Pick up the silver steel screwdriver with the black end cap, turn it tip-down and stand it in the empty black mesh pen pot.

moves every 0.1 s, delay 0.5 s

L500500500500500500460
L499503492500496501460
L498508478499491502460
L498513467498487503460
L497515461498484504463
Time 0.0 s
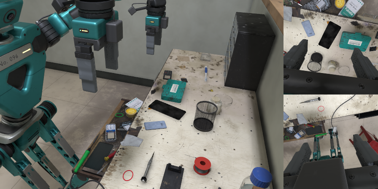C534 R478564358500600500470500405094e408526341 L511589463500600500530500595094e460547514

L496516459497483504500
L496516459497482504500e510501474
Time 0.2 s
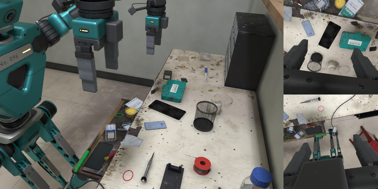C534 R478564358500600500470500405094e408526341 L511589461499600500528500596084e460547513

L497516459497482504500e509501472
L497516458498483504500e508503472
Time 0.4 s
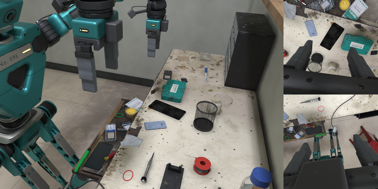C534 R478564358500600500470500405094e408526341 L510592454497600499518502598066e462547509

L497516459498483504500e508505472
L497517459497482504500e508507473
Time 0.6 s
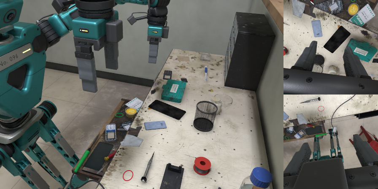C534 R478564358500600500470500405094e408526341 L509596445494600496505504600048e465548503

L497517460497482504500e507508473
L497517460497483504500e506509472
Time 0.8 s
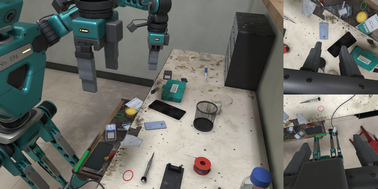C534 R478564358500600500470500405094e408526341 L509599436492599493491506599038e467548497

L497518459497483504500e504509471
L498519459497483504500e503511471
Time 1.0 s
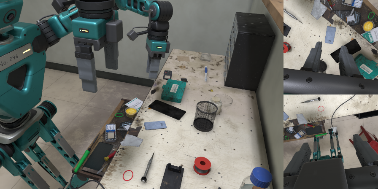C534 R478564358500600500470500405094e408526341 L508602429490599492481506598038e468548493

L498519460498483504500
L497519460498482504500
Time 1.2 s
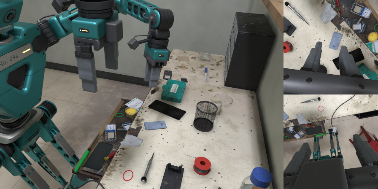C534 R478564358500600500470500405094e408526341 L507606418488598487464507593038e470551484

L497520460497482504500
L498521461497483504500
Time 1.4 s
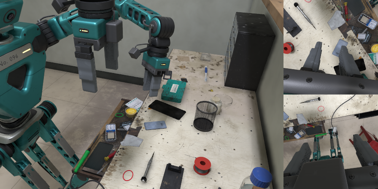C534 R478564358500600500470500405094e408526341 L506609411487598485455508589038e471552481

L498522462497483504500
L498523463497483503500
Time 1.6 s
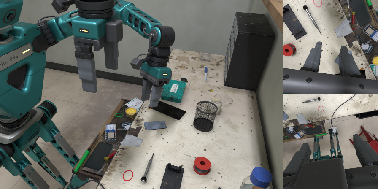C534 R478564358500600500470500405094e408526341 L506615400485597481441507580038e472556470

L498525465498483503500
L498528466498482504500
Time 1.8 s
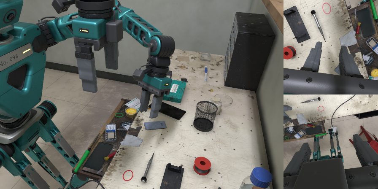C534 R478564358500600500470500405094e408526341 L505619391485596477430506571038e472559464

L498528470497483504500
L499526476498486503500
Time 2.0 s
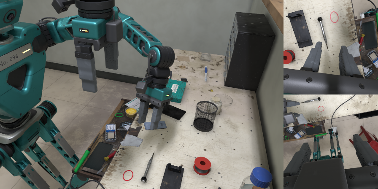C534 R478564358500600500470500405094e408526341 L505623384485595474423505564038e471561460

L500518486499491502500
L500508494499496500500
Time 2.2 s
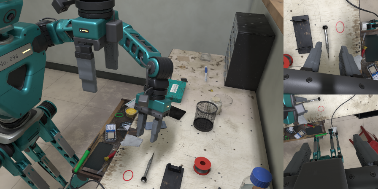C534 R478564358500600500470500405094e408526341 L504630374486594470413503550038e470568451

hold
L500500501
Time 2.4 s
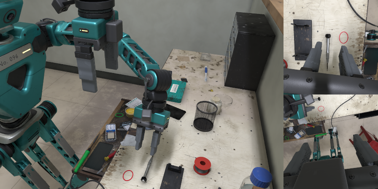C534 R478564358500600500470500405094e408526341 L503636367487593466407501538038e468574445

hold
L500500500
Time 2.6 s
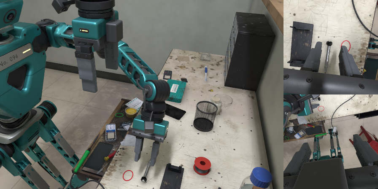C534 R478564358500600500470500405094e408526341 L503641364488593465405499531038e466578441

L500508499
L499521498
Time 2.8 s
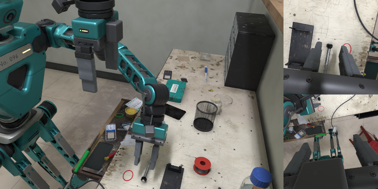C534 R478564358500600500470500405094e408526341 L503641363489593464404500530038e466578442

L498530497
L498531496
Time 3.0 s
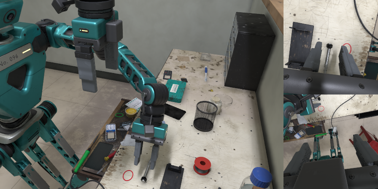C534 R478564358500600500470500405094e408526341 L503641364489593464404500530038e466578442

L499527497
L499520498500500501500
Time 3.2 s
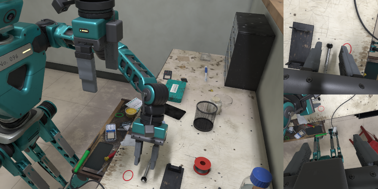C534 R478564358500600500470500405094e408526341 L503641364489593464405501530038e466578442

L500512498
hold
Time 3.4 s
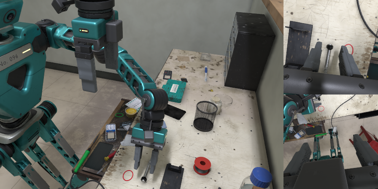C534 R478564358500600500470500405094e408526341 L503647363489593464405500530038e466580441

hold
L500500500500500499462
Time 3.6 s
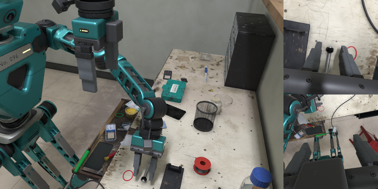C534 R478564358500600500470500405094e408526341 L502655362489593464405500530038e463588438

L500500500
hold
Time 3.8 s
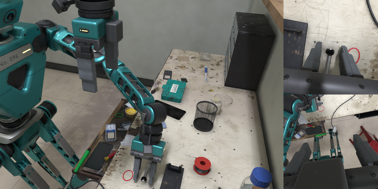C534 R478564358500600500470500405094e408526341 L502658362488593464405499530038e462590437

hold
hold
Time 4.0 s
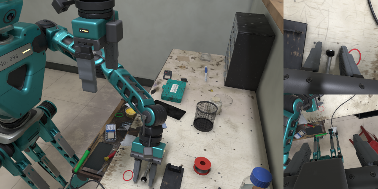C534 R478564358500600500470500405094e408526341 L502658362488593464405499530038e461591435

hold
hold
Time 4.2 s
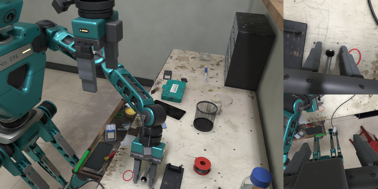C534 R478564358500600500470500405094e408526341 L502658362489593464405500530038e461591435

hold
L502486501498499500500
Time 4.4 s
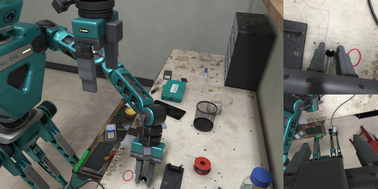C534 R478564358500600500470500405094e408526341 L502658362489593464405500530018e462591436

L506472501496497500500
Re501500500 L513460503491494498500e519467530
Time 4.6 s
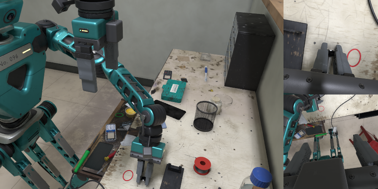C534 R478564358500600500470500405094e408526341 L502658362489593464405500530017e462591436

L518455506487491498500e520464540
L524454512485489498500
L528456515484489497500
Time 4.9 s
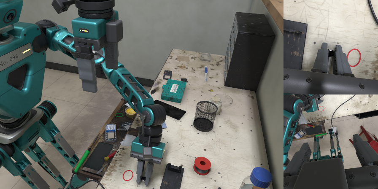C534 R478564358500600500470500405094e408526341 L502658362489593464405500530017e463588438

L532460519484489497500
L534464522484489498500
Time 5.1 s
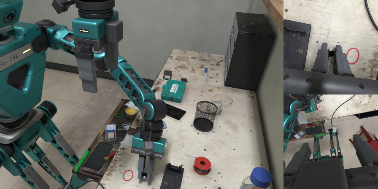C534 R478564358500600500470500405094e408526341 L504650362491591459404502527017e467582444

L535468525485489497500
L535471527485489497500
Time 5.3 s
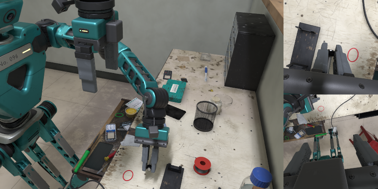C534 R478564358500600500470500405094e408526341 L508642363495588452402506521017e470577448

L535473529484489497500
L535476531484489497500
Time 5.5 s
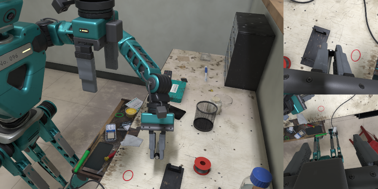C534 R478564358500600500470500405094e408526341 L515630367503579439401511509017e474571463

L534478532485489497500
L534480533485489497500
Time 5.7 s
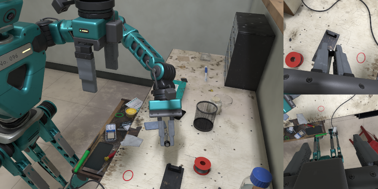C534 R478564358500600500470500405094e408526341 L523623372510571430401513499017e475570471

L534482535484489497500
L534484537484489497500
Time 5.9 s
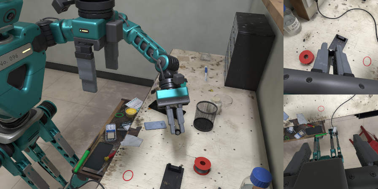C534 R478564358500600500470500405094e408526341 L531616379518562424402514489017e476571479

L533486538485489497500
L531488538485489497500
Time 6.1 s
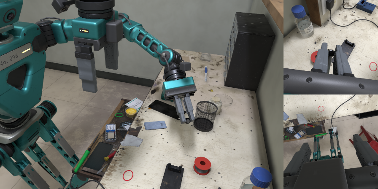C534 R478564358500600500470500405094e408526341 L539611385526552419403514479017e476574486

L530491538484489497500
L529494538485490497500
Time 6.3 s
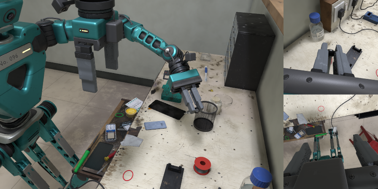C534 R478564358500600500470500405094e408526341 L546607393534542416406513469017e476578492

L526497535487490497500
L520500528489492498500
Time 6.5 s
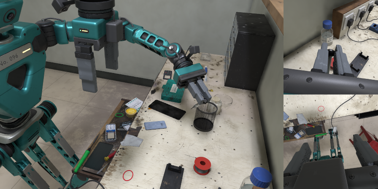C534 R478564358500600500470500405094e408526341 L554603401542531414409511460017e475583497

L511501516493495499500
hold
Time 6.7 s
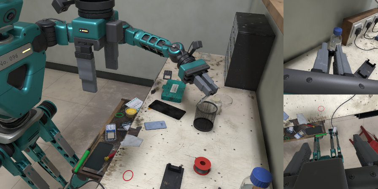C534 R478564358500600500470500405094e408526341 L559601407547523415412508453017e474586499

hold
hold
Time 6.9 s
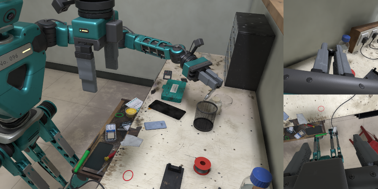C534 R478564358500600500470500405094e408526341 L567600418556510418417503444017e473596501

L500513500
L499527500e498514496
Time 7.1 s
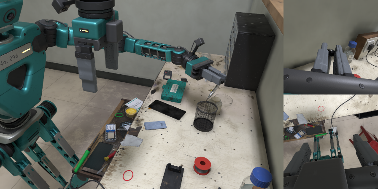C534 R478564358500600500470500405094e408526341 L571600424560503420420500440017e472599500

L499538500e497520492
L499541499
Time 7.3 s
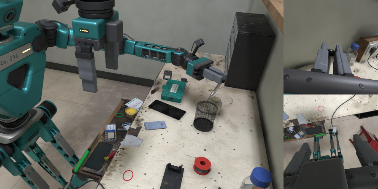C534 R478564358500600500470500405094e408526341 L571600424561502421421499439017e472599500

L499539499
L500533500
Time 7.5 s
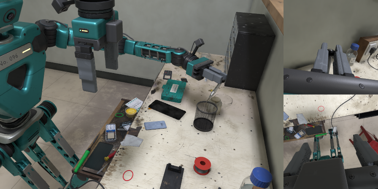C534 R478564358500600500470500405094e408526341 L571600424561502421421500439017e472599500

L500525500
L500517500
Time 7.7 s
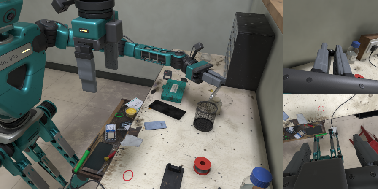C534 R478564358500600500470500405094e408526341 L571608424561502421421500439017e471605498

L500508500
L500502500
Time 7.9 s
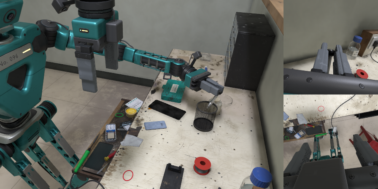C534 R478564358500600500470500405094e408526341 L571615424561502421421500439017e470607497

hold
hold
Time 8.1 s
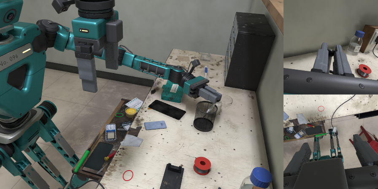C534 R478564358500600500470500405094e408526341 L571624424561502421421500439017e469612492

L500500500500500500515
hold
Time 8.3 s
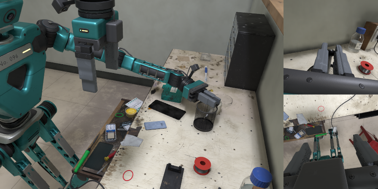C534 R478564358500600500470500405094e408526341 L571627424561502421421500439017e469613491

hold
hold
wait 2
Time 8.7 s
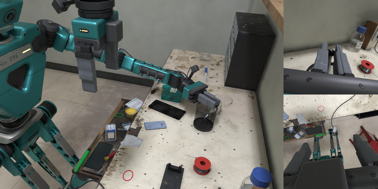C534 R478564358500600500470500405094e408526341 L571627424561502421421500439017e469613491

hold
hold
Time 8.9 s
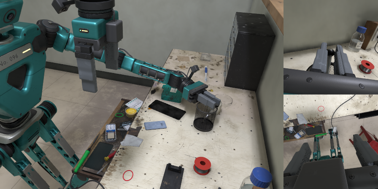C534 R478564358500600500470500405094e408526341 L571627424561502421421500439028e469613491

L492493511500500500540
L484485522500500500540
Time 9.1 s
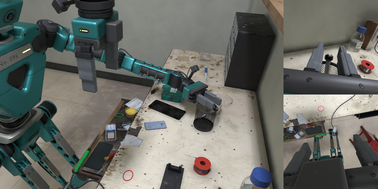C534 R478564358500600500470500405094e408526341 L571627424561502421421500439032e469613491

L479477528500500500540
R500500500 L478470525500501500540
L482468521500501500540
L488470515500500500534
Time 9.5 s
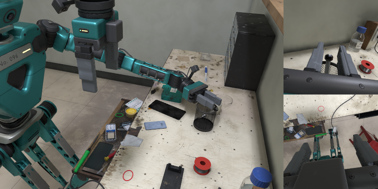C534 R478564358500600500470500405094e408526341 L571627424561502421421500439032e469613491

L494482508
L498494502
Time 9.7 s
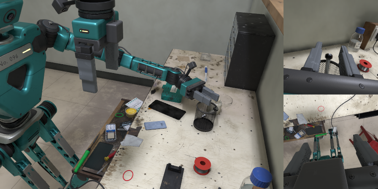C534 R478564358500600500470500405094e408526341 L566622430561502421421500439047e465612506

hold
hold
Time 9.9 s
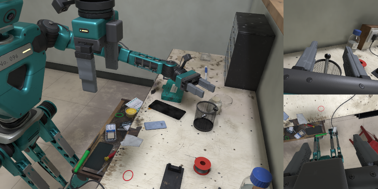C534 R478564358500600500470500405094e408526341 L563617434561502421421500439060e464611511

hold
hold
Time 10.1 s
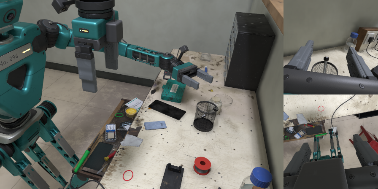C534 R478564358500600500470500405094e408526341 L560610439561502421421500439072e462606519

hold
L500500500
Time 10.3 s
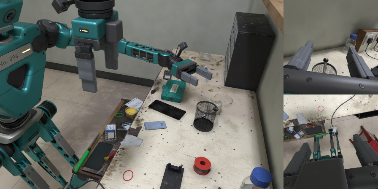C534 R478564358500600500470500405094e408526341 L559609439561502421421500439081e462606519

hold
hold
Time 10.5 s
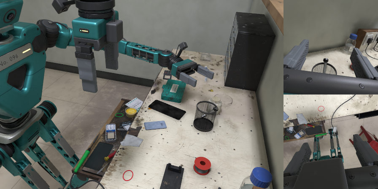C534 R478564358500600500470500405094e408526341 L559609439561502421421500439094e462606519

hold
hold
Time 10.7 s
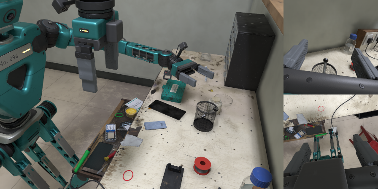C534 R478564358500600500470500405094e408526341 L559609439561502421421500439094e462606519

hold
hold
